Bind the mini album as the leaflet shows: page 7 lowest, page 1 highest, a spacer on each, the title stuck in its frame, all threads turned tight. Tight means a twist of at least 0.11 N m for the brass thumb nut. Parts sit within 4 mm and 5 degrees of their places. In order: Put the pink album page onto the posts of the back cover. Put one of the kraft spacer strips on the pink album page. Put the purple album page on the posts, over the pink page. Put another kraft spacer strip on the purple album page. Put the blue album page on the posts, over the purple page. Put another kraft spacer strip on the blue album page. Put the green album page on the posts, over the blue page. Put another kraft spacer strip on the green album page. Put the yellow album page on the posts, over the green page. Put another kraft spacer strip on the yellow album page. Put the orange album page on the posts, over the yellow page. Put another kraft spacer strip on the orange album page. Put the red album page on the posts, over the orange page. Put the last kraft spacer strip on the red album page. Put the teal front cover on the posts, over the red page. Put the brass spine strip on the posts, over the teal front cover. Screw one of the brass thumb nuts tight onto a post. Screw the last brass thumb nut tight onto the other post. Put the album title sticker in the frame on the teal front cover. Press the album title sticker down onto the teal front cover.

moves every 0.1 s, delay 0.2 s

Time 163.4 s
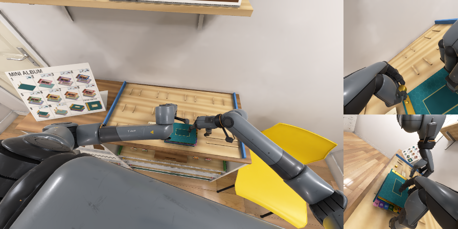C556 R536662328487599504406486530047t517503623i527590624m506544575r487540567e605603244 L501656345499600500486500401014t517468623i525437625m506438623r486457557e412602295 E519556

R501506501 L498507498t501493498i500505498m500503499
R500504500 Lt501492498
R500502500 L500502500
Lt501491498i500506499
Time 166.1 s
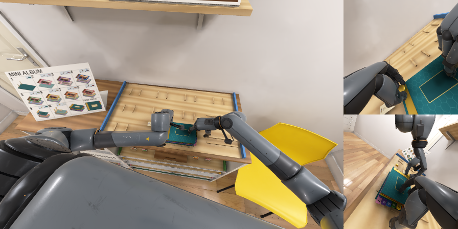C556 R536665328486599504406485530046t517503623i527589624m506544575r487540567e604604244 L497662342499600500486500401014t517468623i525437625m506438623r486457557e408602291 E519556

Ri500501500 L500499500500538500500e481464515
L500499500499540500500t501490498i499507498
L500500500499539500500t502488497i499508497m500505498
R501505499 L501500500499536499500t502487496m500506498
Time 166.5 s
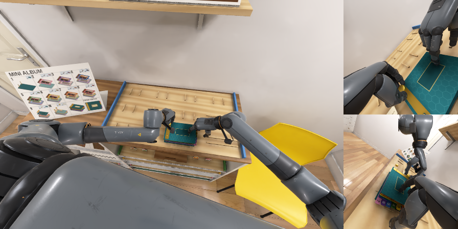C556 R536665328485599504406485530047t517503623i527590625m506544575r487540567e604604244 L497663342499600500448500415014t517468623i525437625m506438623r486457557e401592294 E519556

Ri500499500 L500500500499533499500t502486496
L500500500499531500500m500505498
Ri500498500 L501500500500530500500
L501500500500528500500
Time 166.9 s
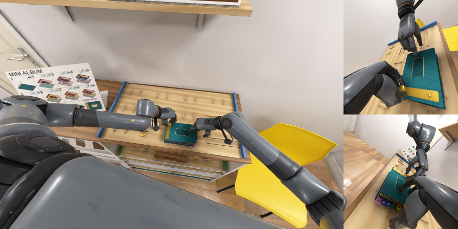C556 R536666328485599504406485530048t517503623i528591624m506544575r487540567e604604244 L497663342499600500411499455014t516469623i525438624m506439623r486457557e399577304 E519556

L500500500499525500500
Ri500497501 L499500501499524501500e520476521
L500500501500526501500e515497512
L501500500499528501500e509511505
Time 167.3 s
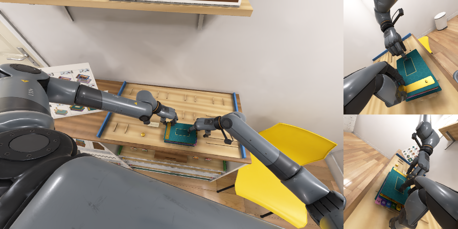C556 R536666328485599505406485530047t517503623i528591624m506544575r487540567e604604244 L497663342500600500400500495014t516469623i525438624m506439623r486457557e407562316 E519556

Ri499495500 L500499499499531500500
L500500499499537500500
L501500500499542501500
L501499500499545501500
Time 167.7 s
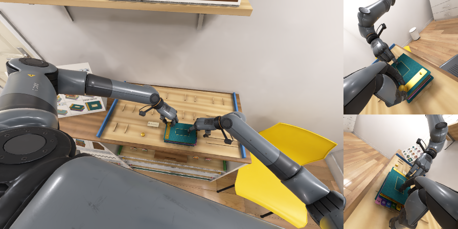C556 R536665328485599505406484530047t517503623i528591625m506544575r487540567e604604244 L497662343500600501406499535014t517468623i525437624m506439623r486457557e412563319 E519556

L501500500499545501500e534510514
Ri499495501 L501500499499545501500t501487496
L501500499500545501500
L501500499500545500500e533503509
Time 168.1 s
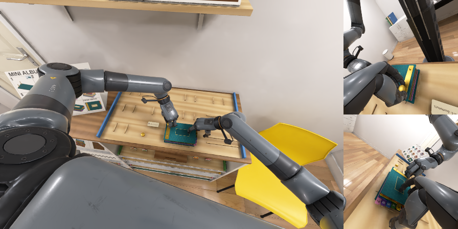C556 R536665328485599504406484530047t517503623i528591624m506544575r487540567e604604243 L497662342500600500447500585014t517468623i525438624m506439623r486457557e424569324 E519556

L500500500500544501500
Ri499495500 L500500500500544501500
L501500500500545501500e527497505
Ri499494500 L500500500501545501500e526491506
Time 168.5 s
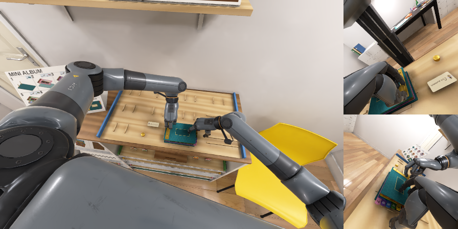C556 R536665328485599504406484530047t517503623i528590625m506544575r487540567e604604243 L497662342500600500511500599014t517469623i525438624m506439623r486457557e438571328 E519556

L500500500501545501500
L500500500500545501500
L500500500500544501500e510492502
L500501500501544500500
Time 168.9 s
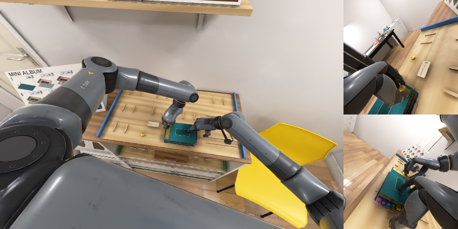C556 R535665328485599504406484530047t517503623i528590624m506544575r487540567e604604244 L497662342500600500570500571014t517469623i525438624m506439623r486457557e448569330 E519556

R501505499i499493501 L500501500501539500500
L500500500500523500500
hold
hold
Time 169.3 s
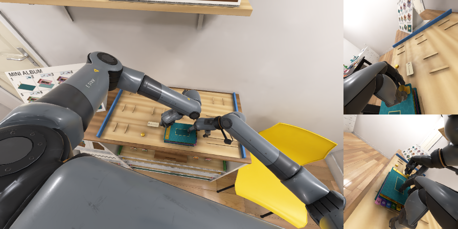C556 R535666329485599505406484530047t517503623i528590624m506544575r487540567e604604244 L497662343500600500599500516014t517469623i525438624m506439623r486457557e451566331 E519556

L500500500501496500500t500488497i500506498m500504499
L500501500501489500500t500495498i500503499m500502499
L499501501500471500500t500501500i500499500m500499500e500505499
Ri499494500 L499500501500454500500
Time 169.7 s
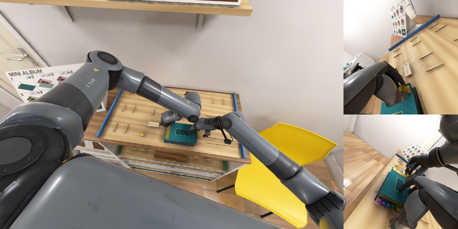C556 R535665328485599505406484530047t517503623i527589625m506544575r487540567e604604244 L498662342500600500599500511014t517469623i525438624m506439623r486457557e451566331 E519556

L500500500500447500500t501501500i500498500m500498500
L500500501500446500500t501501500i500497500m500498500e486505498
L499500501500445500500t501502500m500498500
L499500500500445500500m500499500
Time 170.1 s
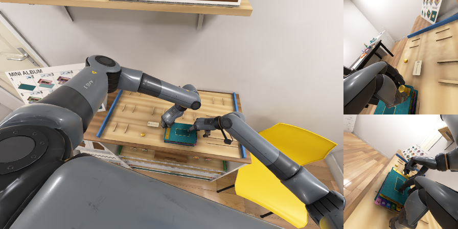C556 R535666328485599505406484530047t517503623i527589625m506544575r487540567e603605244 L497662342499600500576500564018t516471623i525436624m506437623r486457557e449569331 E519556

L499500500500445499500m500499500r500501503
L499500501500445499500t500501500e461496492
L500500501500445499500r500501503
L500500500500445499500m500499501r500501504
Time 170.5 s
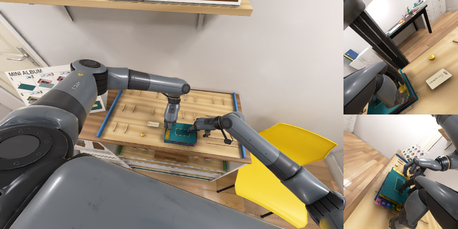C556 R535665328485599505406484530047t517503623i527589624m506544575r487540567e604604244 L497662342499600500505500600021t517473623i525434624m506436623r486457557e437570329 E519556

L500500500500445499500m500498501r500501505e457488484
L500500500500447499500i500499501r500501505
L500499500501454499500r500501504
L500500500501462499500e482480492
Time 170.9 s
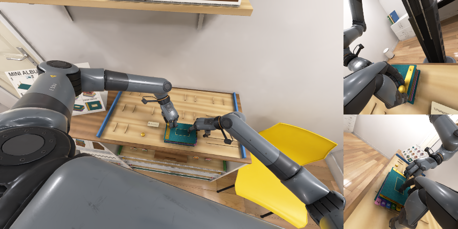C556 R535665328485599505406484530046t517503623i527589624m506544575r487540567e604604244 L497662342499600500430499571023t517473623i525434624m506434624r487459562e420566323 E519556

L500501500501467500500
Ri499495500 L501500501501471500500r500500501
L502499499500476498500
L502499498500478498500e480519482
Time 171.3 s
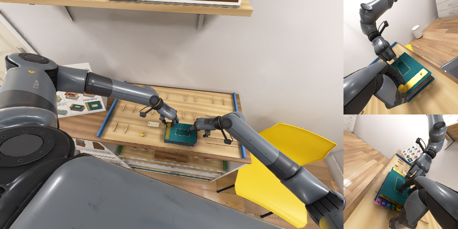C556 R535666329485599505406484530046t517503623i527589624m506544575r487540567e604605244 L497663343498600500402498518024t517473623i525433625m506433624r487460566e412559320 E519556

L501501498500477499500
L500501499501472500500
L500500501501467500500
L501500500502461500500
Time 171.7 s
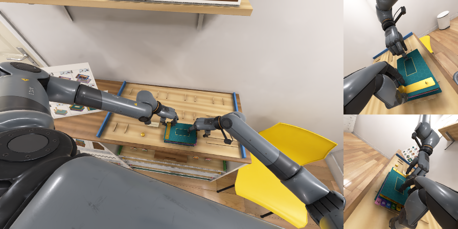C556 R535665328485599505406484530047t517503623i527590624m506544575r487540567e604604244 L497663342499600499402499482024t517473623i525433625m506433624r487460567e404564313 E519556

L502500501502457500500e495553462
L501500502502452500500
L500500501502448500500
L501500501502446500500e529549480
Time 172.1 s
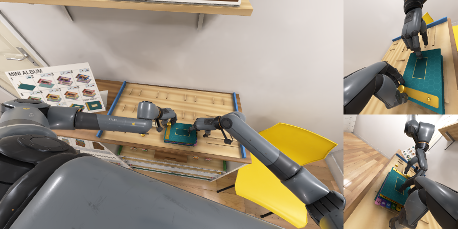C556 R535665328485599505406484530047t517503623i527589624m506544575r487540567e604604244 L497663342499600499426498432024t517473623i525433625m506433624r487460567e399584299 E519556

L501500501501449500500
L502500500501468501500
L501500500501488501500
hold
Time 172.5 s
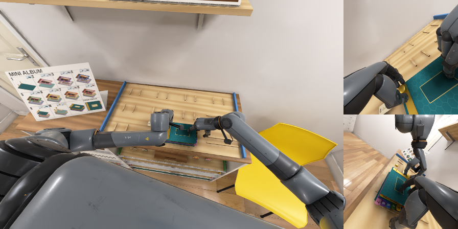C556 R535665329485599505406484530047t517503623i527589624m506544575r487540567e604604244 L497663342501600499495499400024t517473623i525433625m506433624r487460567e410605289 E519556

Ri499495501
L501500500500501501500t500497500i500504499m500502500
L501500501500502501500t500495500i499506499m500505500
L501500501500505500500
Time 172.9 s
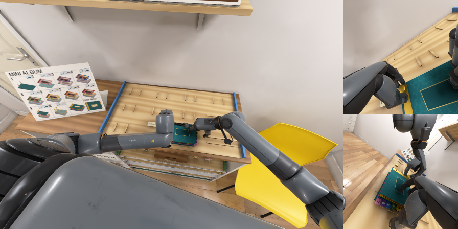C556 R535665328485599505406484530046t517503623i527589624m506544575r487540567e604604244 L497663342500600500506500400024t517473623i525433625m506433624r487460567e413607288 E519556

L500500501500511500500t500498500i500501500m500502500
L500500501499518500500t501492498i500502499m500502499r500500499
L500500501499530500500t501485495i500506498m500505497r500500497e477473510
L500500501500541500500t502481493i499509497m500507496
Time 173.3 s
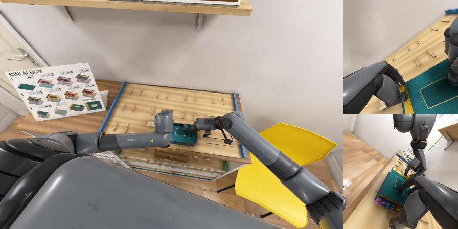C556 R535665329485599505406484530047t517503623i527589625m506544575r487540567e603604244 L497663342499600500497500400017t517471624i525437624m506437625r487460567e411606289 E519556

L499500501500544500500t501482494r500500497
L499499501500543499500t501482494i499509497m500508497r500500497
L500499502499540499500r500500497
Ri500496500 L500499502499537500500r500500497e498460527
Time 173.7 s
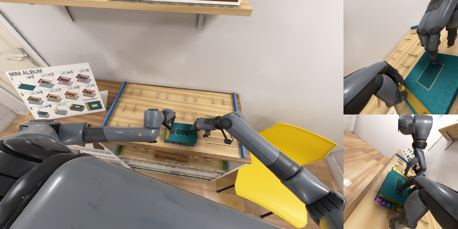C556 R535665329485599505406484530047t517503623i527589625m506544575r487540567e604604244 L497663342498600500446499416013t518468623i525438624m506438623r487460564e401593294 E519556

L500499501499534500500r500500497
L500500502499532499500
L500499502499529499500t500484495i499508498r500499497
L500499501500527500500e520461530
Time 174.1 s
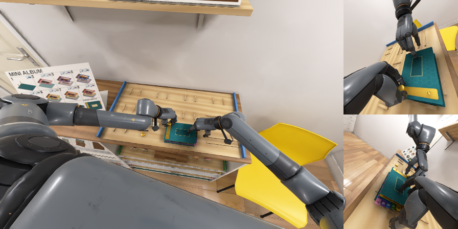C556 R535665329485599505406484530047t517503623i527589624m506544575r487540567e604604244 L497663342498600500409499458013t518468623i525439624m506438624r487460560e400576304 E519556

L500500502500525500500t500485495i499507498m500507498
Ri500497500 L499500503500524500500m500506498r500499499e518481518
L500499502500524501500t500486496e511502508
L501499502499526501500t499487496r500499499e507513503
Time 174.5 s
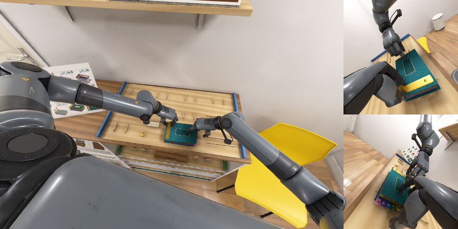C556 R535666329485599505406484530047t517503623i527589624m506544575r487540567e604605244 L497663342500600500400500498013t518468623i525439624m506438624r487459557e407561317 E519556

L500500502499534500500i500506498
L501499502499542500500t499488496m500506498
L501499501499546500500
L501499501499547500500
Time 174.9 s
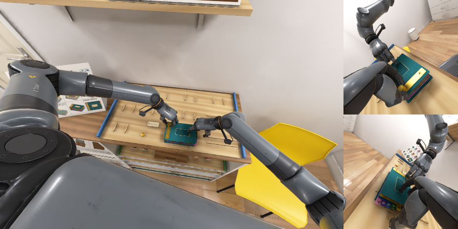C556 R536666329485599505406484530047t517503623i527590624m506544575r487540567e604604244 L497663342499600501408499538013t517468623i525438624m506438624r486457556e412564319 E519556

Ri499496501 L502499501499547501500e537508515
L502499501500547501500
L502499501500547501500
L501499500500546501500e536502510
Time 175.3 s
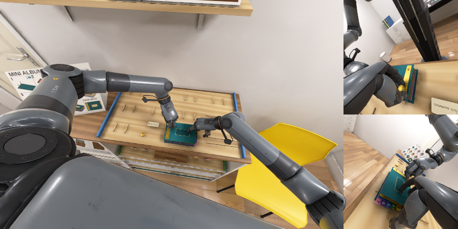C556 R535665328485599505406484530047t517503623i527589624m506544575r487540567e604604244 L497663342500600500453500588014t517468623i525438624m506437624r486457556e425570325 E519556

L501499500499546501500
L501499500499547501500
L501499500500547501500e528493506
R501504499 L501499499500547500500
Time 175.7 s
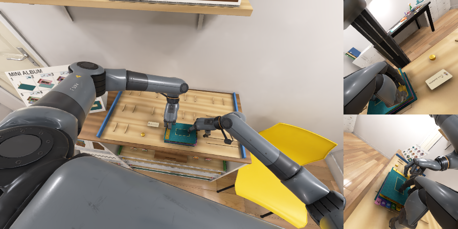C556 R535665328485599504406484530047t517503623i527589625m506544575r487540567e604604244 L497663343500600500520500598014t516468623i525439624m506438624r486457556e439572329 E519556

L501499499500547501500e519491504
L501500499500547501500
R501505499 L501500499500546500500
L500500499500543500500
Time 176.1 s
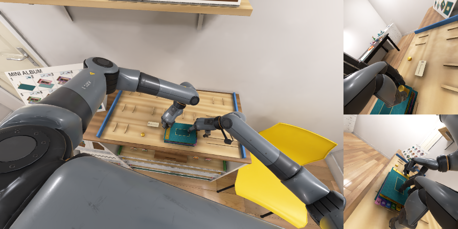C556 R535665328485599504406484530047t517503623i527590625m506544575r487540567e604604243 L497663343500600500578500563014t516469623i525439624m506438624r486457556e449569330 E519556

L500500499500527501500
L500500499500510501500
hold
hold
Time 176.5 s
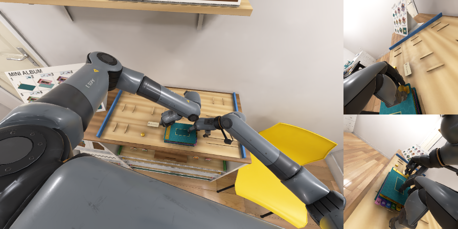C556 R535665328485599505406484530047t517503623i527590625m506544575r487540567e604604244 L498663343500600500599500511014t516469623i525439624m506438624r486457556e451566331 E519556

L499500499500497500500t501493498i500503499m500503498
L499500499500490500500t500499500i500500501m500501500
L499500500500472500500t500501500i500499500m500499500e500504499
L499500500500454500500t500501500i500498500m500498500
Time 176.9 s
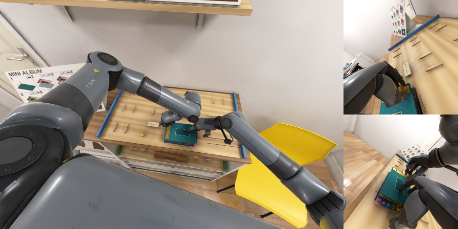C556 R535665328485599504406484530047t517503623i527590625m506544575r487540567e604604244 L497663343500600500599500511014t517469623i525439624m506438624r486457556e450566331 E519556

L500500500500447500500t500501500i500498500m500497500
L499499500500446500500t500501500i500498500e485506498
L499499501500445500500
L499499501500445500500t501501499m500499500
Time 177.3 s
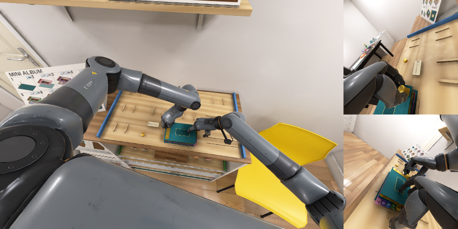C556 R535666328485599505406484530047t517503623i527590625m506544575r487540567e603604244 L497663342500600500577500564018t516471623i525437624m506436624r486457556e448570331 E519556

L499500500500445500500t501501500i500499500m500499500r500501502e467499494
L499500500500445499500m500499500r500501503
L500500501500446499500i500499500r500501504e459494489
L499501500500446499500i500499500r500501505
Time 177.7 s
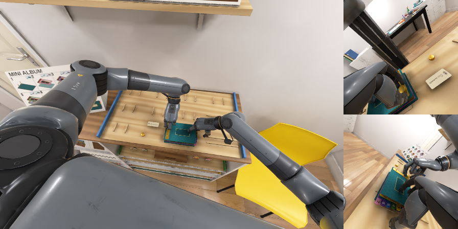C556 R535665328485599505406484530047t517503623i527590625m506544575r487540567e604604244 L497663342499600500505500600021t517473623i525435624m506434624r486458556e437570329 E519556

L500501500500445499500i500499500r500501505e457488484
L500500500500446499500i500499500m500499500r500501505
L500500500501454499500i500499500r500500504
Ri499496499 L499501500501462499500r500500503e480481491
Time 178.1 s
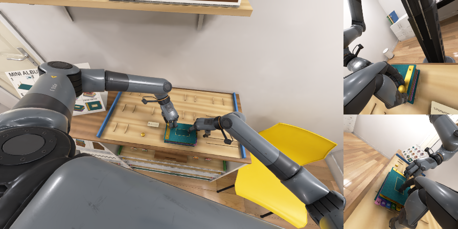C556 R535666328485599505406484530047t517503623i527589625m506544575r487540567e604604244 L497663342499600500430499572023t517473623i525434624m506434624r487459562e420567323 E519556

L500500500501466499500
L500500501501471499500
L501500499500475499500
Ri499496501 L502500498500477499500e480520481
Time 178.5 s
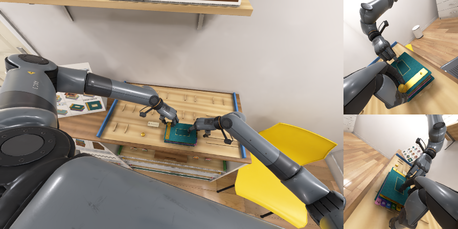C556 R535665328485599504406484530047t517503623i527589624m506544575r487540567e604604244 L497663343498600500402498517024t517473623i525433624m506433624r487460566e411559319 E519556

L502500497500476499500
L500501498501470500500
Ri499495501 L500500500502465500500
L501500501502460500500
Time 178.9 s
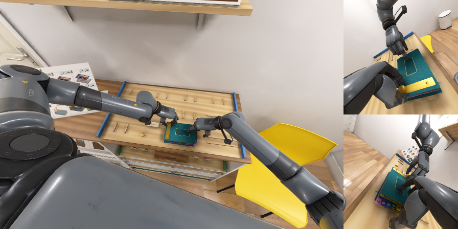C556 R535665328485599504406484530047t517503623i528590624m506544575r487540567e604604244 L497663342499600498402499480024t517473623i525433624m506433624r487460566e404566312 E519556

L501500502502455500500e499553463
R502506499 L501500502502451500500
L501500501502448500500
R502505499 L501500501501446500500e533550480
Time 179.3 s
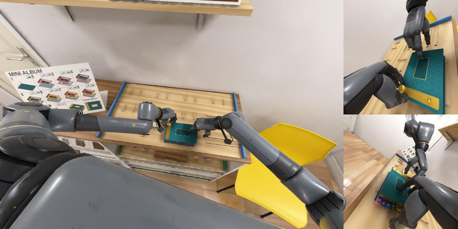C556 R535665328485599505406484530047t517503623i527589624m506544575r487540567e604604244 L497663342499600499430498429024t517473623i525433624m506433624r487460566e399586298 E519556

L501500501501453501500
L501500501501474501500
hold
hold
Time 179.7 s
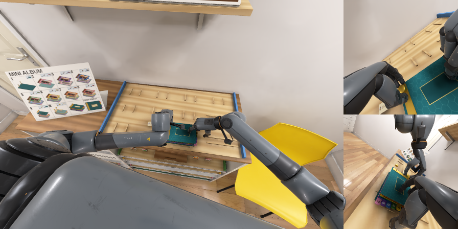C556 R535665328485599505406484530047t517503623i527590624m506544575r487540567e604604244 L497663342501600499498499400024t517473623i525433624m506433624r487460566e411606288 E519556

L500500500501502501500t500499500i500501500m500501500
L500500500500505501500t500495500i500504500m500505500
L501500500500511500500
L501500501500518500500i500504500m500505500
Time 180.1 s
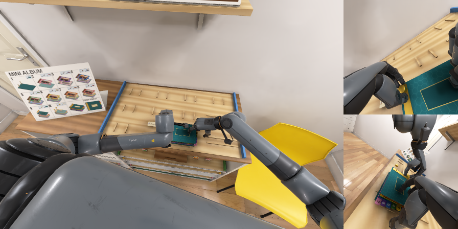C556 R536665328485599505406484530047t517503623i527589624m506544575r487540567e604604244 L497663342500600500504500400023t517473623i525433624m506433624r487460566e413608288 E519556

L499500501500530500500i500500499m500500499e477472511
L499499501500540500500t501490497i500503499m500503498r500500498
R501505500 L499499501500544500500t501483494i500506498m500505497r500500497
L500499501499543500500t501482494i499508498m500507497
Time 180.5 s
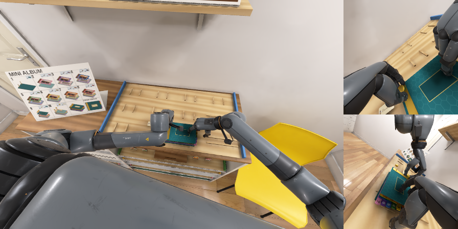C556 R535665329485599505406484530047t517503623i528590624m506544575r487540567e604604244 L497663342499600500475500403017t517470624i525437624m506438624r487460566e406601290 E519556

L500499501499540500500t501483494i499508497m500507497r500500497
L501499502499537499500t501483494i499510497m500509497r500500497
L501499502499534499500e504460529
L501498501500532499500r500500497
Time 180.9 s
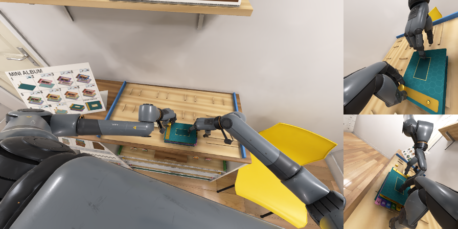C556 R536665329485599505406484530047t517503623i527589624m506544575r487540567e604604244 L497663342498600500423499436013t517467623i525437624m506438623r487460563e399585298 E519556

L501498501500529499500i499508498
L501499501499526500500
L500499502499525501500t501485495i499507498m500507497r500499498
L500499502500525501500m500506498r500499498e518483518
